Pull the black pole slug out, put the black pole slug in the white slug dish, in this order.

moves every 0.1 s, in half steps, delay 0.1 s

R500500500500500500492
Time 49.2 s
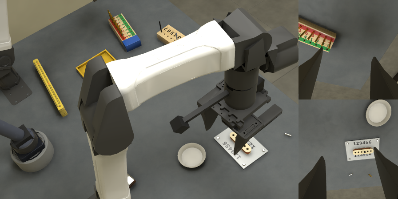C551 R505673354500600501440499580075 L419682501501600500439501579075

R506510510
R518526524501502497481
R530544543501506497500
R540562562501508494484
R548576576503512493500
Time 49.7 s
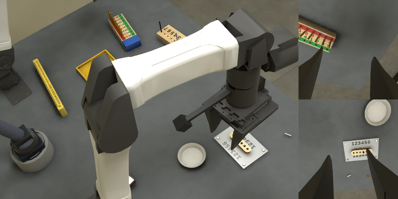C551 R506678358499600501440499580038 L419682501501600500439501579075

R555590586502514492488
R556600583502514489500
R552606574502514489500
R542600559504514488500
R534590542504512488500
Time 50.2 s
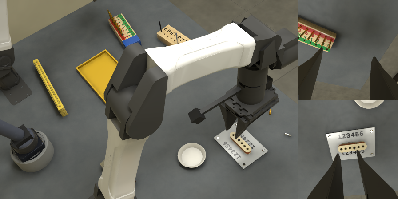C551 R512693371500600500443500582026 L419682501501600500439501579075

R527570528
R522550517502508489497
R519532511502506492497
R514518507500506493497
hold
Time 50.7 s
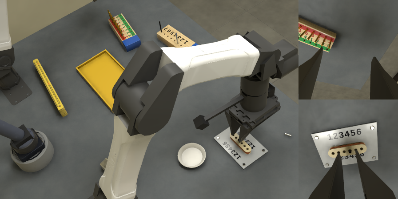C551 R515704375504600502446500584023 L419682501501600500439501579075

hold
R504504500
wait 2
R502514503500502500500
R502522506
R503528508
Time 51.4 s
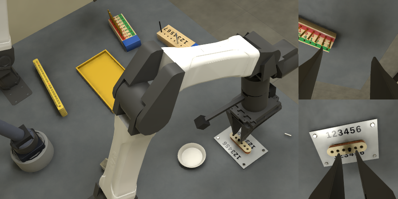C551 R516705375505600502447501585023 L419682501501600500439501579075

R503528508502502499500
R504522507
R503518505
hold
hold
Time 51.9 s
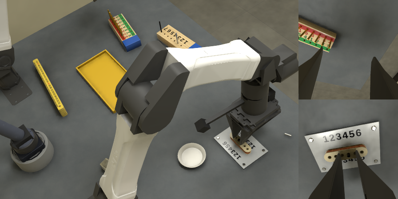C551 R516709376504600502447500585023 L419682501501600500439501579075

hold
R502506503503502501491
R502508503503502501477
hold
hold
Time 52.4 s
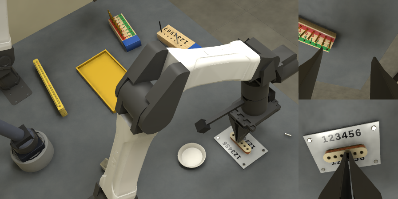C551 R516709376505600503447500585003 L419682501501600500439501579075

hold
R500506504
R499496503
R496482500501500502500
R494470499
R494458499
R494452499
R494456499
R493468497499500503500
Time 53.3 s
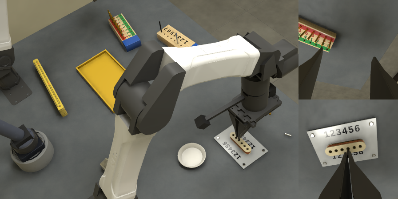C551 R516703376505600503447500585003 L419682501501600500439501579075

hold
hold
hold
R483490496
R470486493
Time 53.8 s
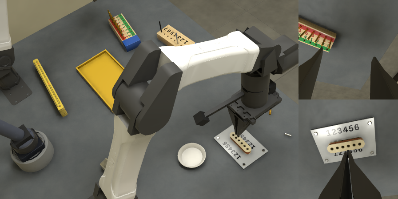C551 R516701375504600503447500585003 L419682501501600500439501579075

R450482489502500499500
R436482489502502496500
R417488489
R404496488
R401510487
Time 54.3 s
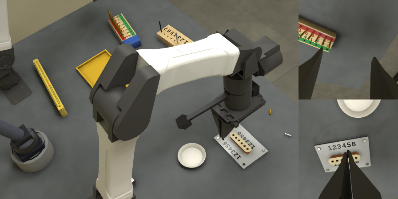C551 R504699373504600503446500584003 L419682501501600500439501579075

R410524486500504496500
R431532489
R455536493501504494500
R477530498
R494524502
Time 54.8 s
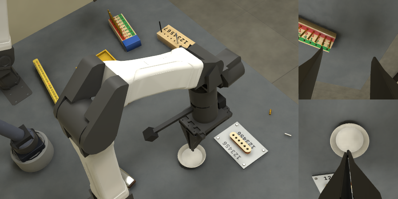C551 R487703369503600502446500584003 L419682501501600500439501579075

R503514505
hold
hold
hold
R502514499
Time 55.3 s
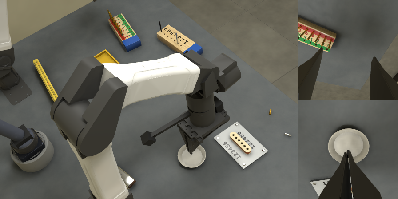C551 R487705370505600503446500584003 L419682501501600500439501579075

R501526497499502498500
R501530497
R504526500
hold
hold
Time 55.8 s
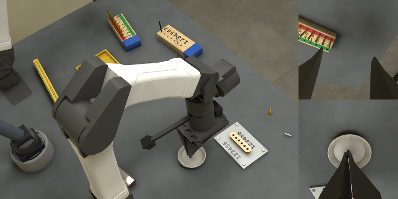C551 R486709369504600503447500584003 L419682501501600500439501579075

hold
R507504503499502498521
hold
hold
hold
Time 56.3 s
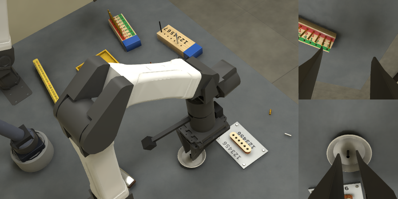C551 R486710369504600502446500584024 L419682501501600500439501579075

R503498501
R499482498
R494460494499502498515
R493432493
R491414489496502500521
R488406489
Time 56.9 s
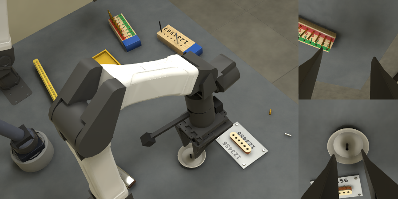C551 R487702370507600505446500584059 L419682501501600500439501579075

R485406488493504504516
R485420484493504507500
R485438481
R485460481
hold
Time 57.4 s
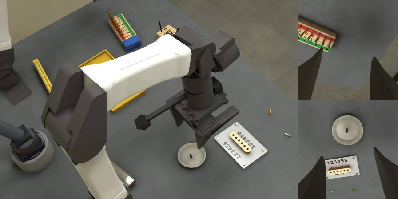C551 R487689370506600504447500585075 L419682501501600500439501579075

hold
hold
hold
hold
hold
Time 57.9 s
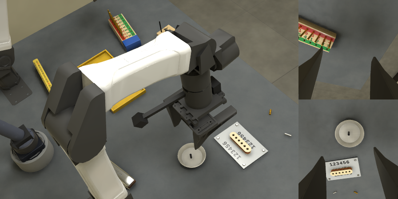C551 R486688368504600502447501585075 L419682501501600500439501579075

hold
hold
hold
hold
hold
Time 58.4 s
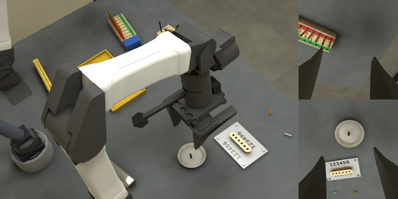C551 R486688368504600502447501585075 L419682501501600500439501579075

hold
hold
hold
hold
hold
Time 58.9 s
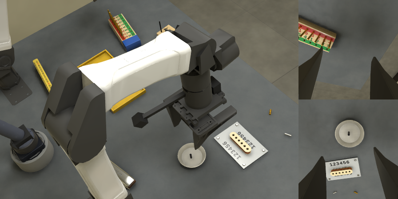C551 R486688368504600502447501585075 L419682501501600500439501579075

done
